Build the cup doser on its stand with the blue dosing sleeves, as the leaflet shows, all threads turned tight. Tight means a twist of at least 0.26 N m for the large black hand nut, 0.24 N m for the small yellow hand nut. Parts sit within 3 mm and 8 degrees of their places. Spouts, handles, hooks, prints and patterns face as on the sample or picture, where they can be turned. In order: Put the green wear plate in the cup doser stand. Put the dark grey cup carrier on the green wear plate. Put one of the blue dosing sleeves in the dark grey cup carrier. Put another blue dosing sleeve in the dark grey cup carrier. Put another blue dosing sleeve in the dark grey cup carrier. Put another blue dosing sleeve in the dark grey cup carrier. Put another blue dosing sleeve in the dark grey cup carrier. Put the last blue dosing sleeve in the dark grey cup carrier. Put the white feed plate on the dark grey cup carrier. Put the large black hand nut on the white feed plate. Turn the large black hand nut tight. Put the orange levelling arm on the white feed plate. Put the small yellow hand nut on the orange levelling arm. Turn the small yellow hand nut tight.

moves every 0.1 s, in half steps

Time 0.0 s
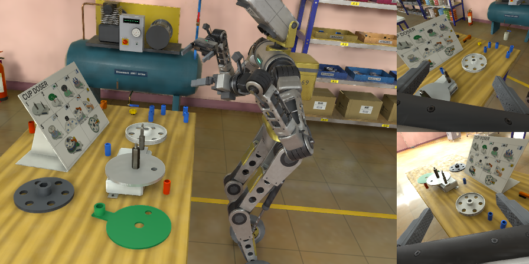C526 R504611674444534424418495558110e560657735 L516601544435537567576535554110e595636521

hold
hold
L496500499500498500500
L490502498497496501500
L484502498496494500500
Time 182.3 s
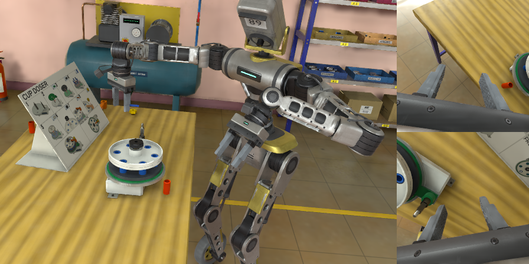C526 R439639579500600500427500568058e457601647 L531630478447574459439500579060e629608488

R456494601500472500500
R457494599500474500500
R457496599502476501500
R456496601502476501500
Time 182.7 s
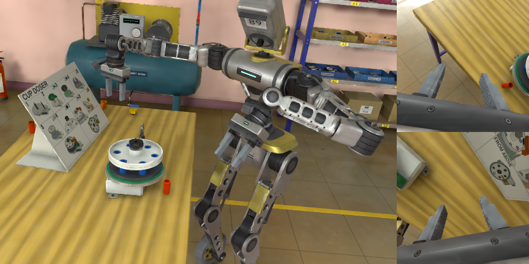C526 R430638600500600500415500553058e460601664 L531630478447574459439500579060e629608488

R456496603500476500500
R456496601500478500500
R458498602500478500500
R458500602502478501500
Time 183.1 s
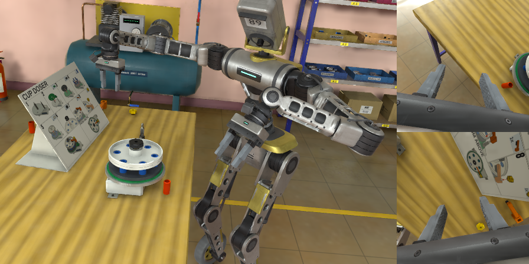C526 R420638622500600499407500538058e465600676 L531630478447574459439500579060e629608488

R458502602502480501500
R458504602500482500500
R460506602500482500500
R462510603502482501500
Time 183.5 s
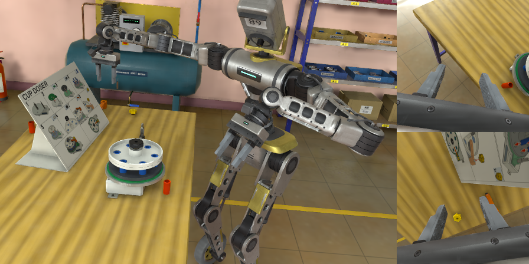C526 R411638644500600499403501525058e470600683 L531630478447574459439500579060e629608488

R463516601502484501500
R465522600500484500500
R468530599500484500500
R469544595502486501500
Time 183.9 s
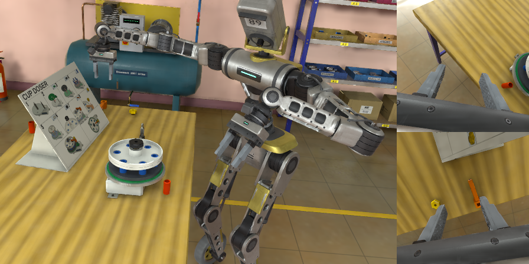C526 R404643665501600499401501513058e472600686 L531630478447574459439500579060e629608488

R474556589502488501500
R482572574500488500500
R487586560500490500500
R492590542502490501500
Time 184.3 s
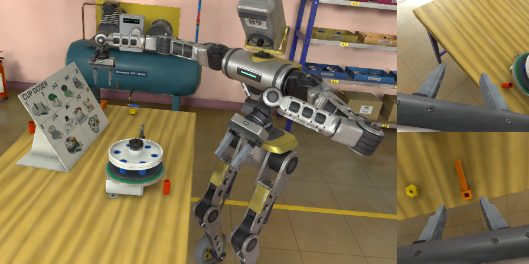C526 R399658682501600500400501505058e471602684 L531630478447574459439500579060e629608488

R495584528501492503500
R498564516
R499540508500498500500
R499518502500498500500
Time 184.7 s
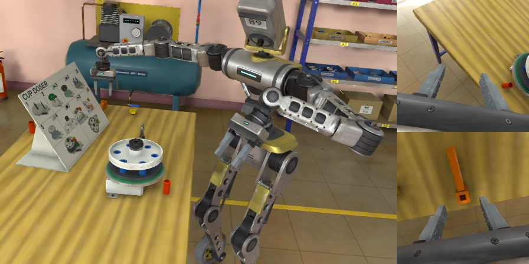C526 R399672686500600500400500501058e470606682 L531630478447574459439500579060e629608488

hold
hold
hold
R500512500500500500495
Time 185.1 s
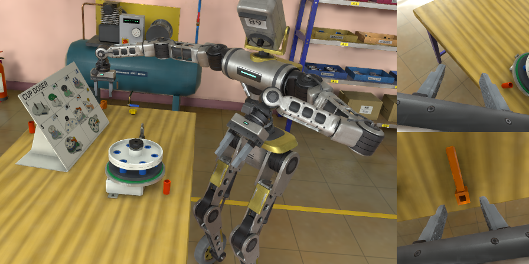C526 R399673686500600500400500500058e470606682 L531630478447574459439500579060e629608488

R500526500500500500486
R501546498
R501560498e490518481
R500554500e491516479
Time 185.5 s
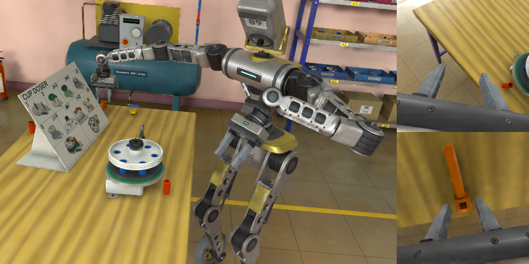C526 R399682686501600500400501500044e468609680 L531630478447574459439500579060e629608488

R498534499
R502516501
R500506500
hold
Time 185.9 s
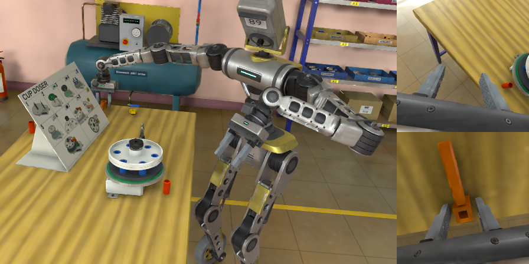C526 R399686686500600500400500500044e467611678 L531630478447574459439500579060e629608488

R500500500500500500460
R500498500500500500460
R500498500500500500475
hold
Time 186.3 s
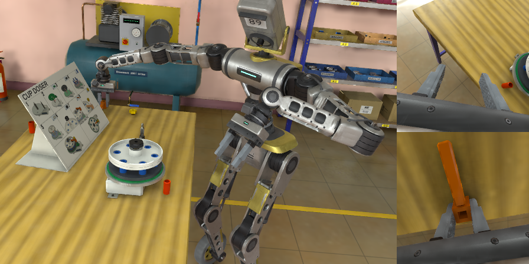C526 R399686686500600500400500500024e467611678 L531630478447574459439500579060e629608488

R500500500
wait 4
Re504512501
hold
Re506516502
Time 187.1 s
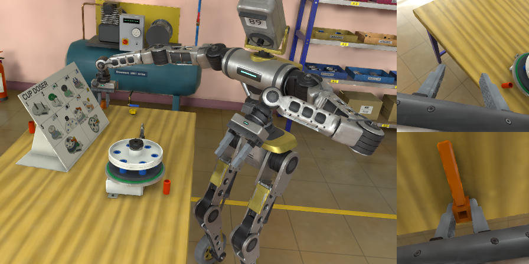C526 R399686686500600500400500500024e468612678 L531630478447574459439500579060e629608488

hold
Re504516501
hold
Re504516500
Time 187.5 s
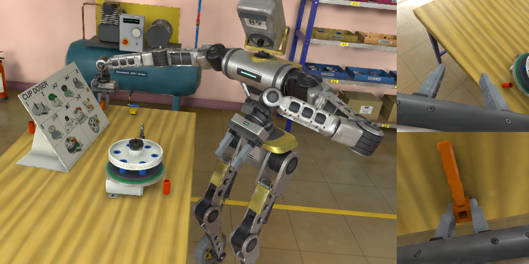C526 R399686686500600500400500500024e468615678 L531630478447574459439500579060e629609488

hold
Re504520495
hold
Re502518494
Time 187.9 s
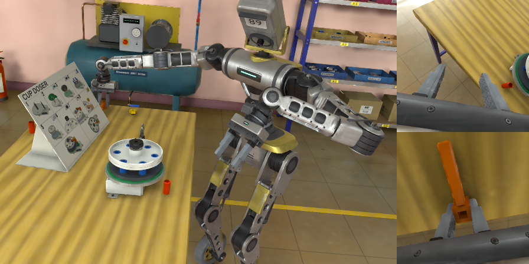C526 R399686686500600500400500500024e469619677 L531630478447574459439500579060e629608488

hold
Re501518492
Re502520490
Re502520490
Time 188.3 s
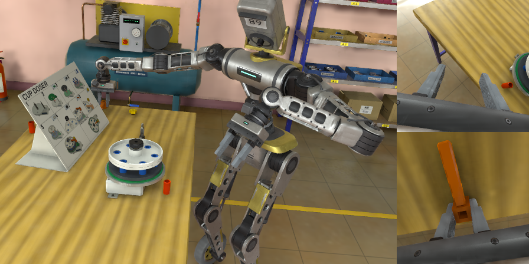C526 R399686686500600500400500500024e469622676 L531630478447574459439500579060e629608488

Re500516489
Re499516487
hold
hold
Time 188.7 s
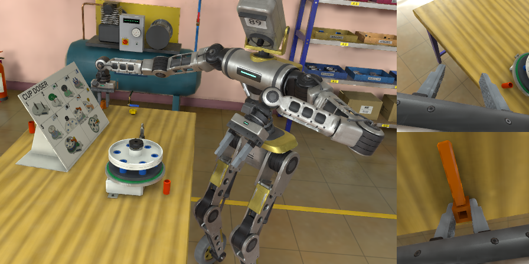C526 R399686686500600500400500500024e469625674 L531630478447574459439500579060e629608488

hold
R500486500
R502472501
R515450506
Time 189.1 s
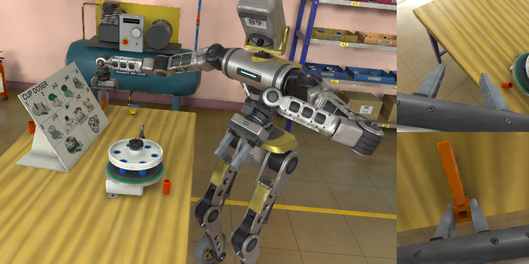C526 R399683686500600500400500500024e470625675 L531630478447574459439500579060e629608488

R529434503e535498552
R544428487e545508554
R553432469e546514546
R556442449e542506542
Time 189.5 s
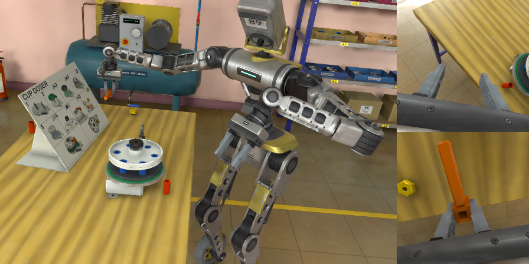C526 R407669684499600500400499500024e479626686 L531630478447574459439500579060e629608488

R556452429e533492537
R553460413e523480530
R547466407e510470523
R542472403e497470512
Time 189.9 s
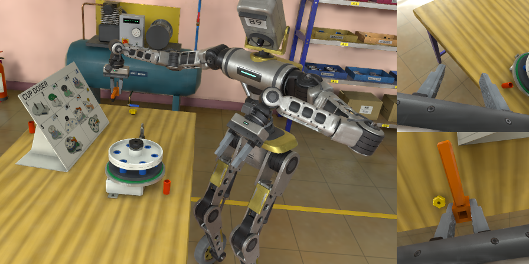C526 R419660665500600501400500500024e483623693 L531630478447574459439500579060e629608488

R539474399498502499500
R536476398
R532478396
R527480408
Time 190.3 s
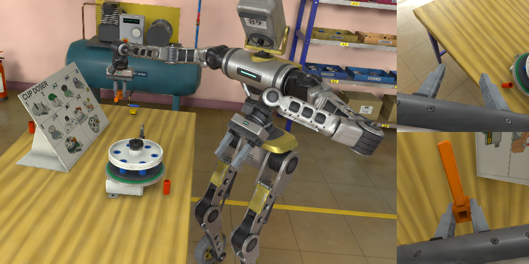C526 R427655644500600501400500501024e480616692 L531630478447574459439500579060e629608488

R524484423e473470481
R521488431e476516469
R521486418e468544449
R526484405e461552429
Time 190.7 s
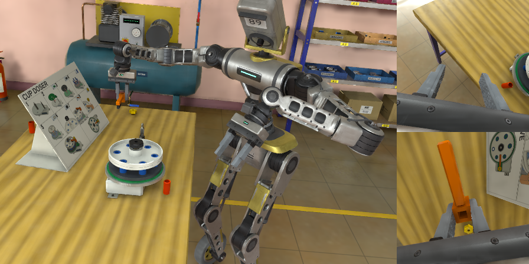C526 R433652627500600500400500501024e474616685 L531630478447574459439500579060e629608488

R529480398e460550416
R530482396e460528416
R530482396e462504423
R531482398e465488426
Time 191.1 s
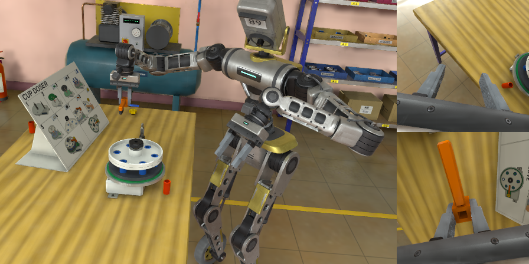C526 R439648605500600501400500501024e466622668 L531630478447574459439500579060e629608488

R531482398e468484423
R533484399e473484421
R535484400e477484416
R537484401e482482414
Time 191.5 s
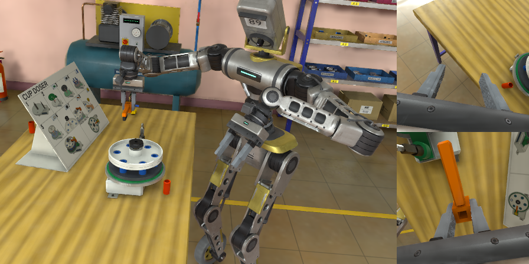C526 R447644584500600501400500501024e460619651 L531630478447574459439500579060e629608488

R540484402e489482414
R546484404498500499500e496484412
R550486416e501488421
R550490432e504490435
